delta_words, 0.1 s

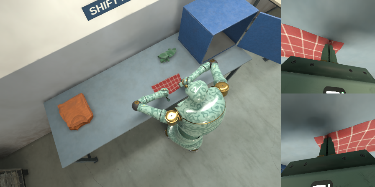R 272 1526 723, -15 95 28, -89 -1 -45, 2. L 45 1526 616, -14 95 29, -89 1 -46, 2. Base. Camera 1547, -10 92 39, 99 11 0

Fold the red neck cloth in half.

R down 2 close 2 L down 2 tipaway 0 close 2 B500500500
